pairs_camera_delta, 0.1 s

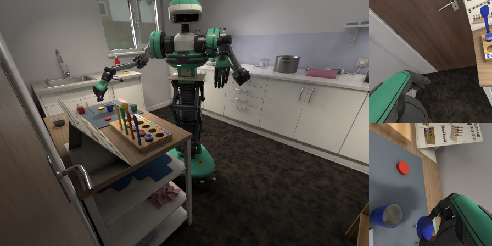R -625 -179 1220, -42 79 44, -4 47 -88, 23, tips 15 20 124, 15 71 125, 7 45 63, -10 42 56, -22 42 51. L 177 -215 879, 3 89 46, 23 -45 86, 96, tips 15 12 123, 21 -106 124, 4 -106 125, -13 -107 122, -28 -104 102. Base. Camera 1347, -3 -89 -46

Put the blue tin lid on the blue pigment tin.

R: position x=+44 y=+10 z=-37 rotation rx=-0.1 ry=-2.2 rz=-1.2 grip=-15 thumb thumb_x=+1 thumb_y=+9 thumb_z=-2 index index_x=+1 index_y=-9 index_z=-2 middle middle_x=+0 middle_y=+0 middle_z=+0 ring ring_x=+0 ring_y=+1 ring_z=+0 little little_x=+1 little_y=+0 little_z=+0 | L: position x=+0 y=+0 z=+0
